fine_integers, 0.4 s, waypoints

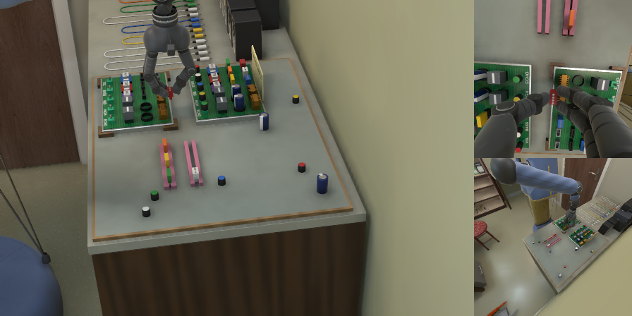R 688 -20 97, -2 -1 -100, -99 -15 2, 9, tips 0 -16 176, 15 16 177, -15 15 178. Base. Camera 878 -1715 1112, -1 81 -59, 100 0 -3
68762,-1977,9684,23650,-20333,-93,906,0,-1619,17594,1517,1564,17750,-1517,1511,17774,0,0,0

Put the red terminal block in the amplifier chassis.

65639,8723,9499,23582,-20357,-202,0,0,-864,17323,1517,1068,17560,-1517,917,17538,3,7,1
